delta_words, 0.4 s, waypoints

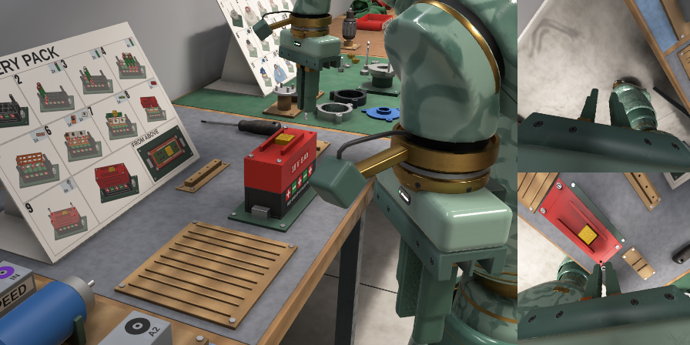R 82 316 955, -1 100 0, -54 -1 84, 8. L 124 291 360, 0 100 0, -19 0 98, 21. Base. Camera 467, 0 42 91, 100 0 0

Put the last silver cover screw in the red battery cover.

R right 8 down 14 near 4 ccw 12 close 8 L right 0 tipaway 0 B500500500
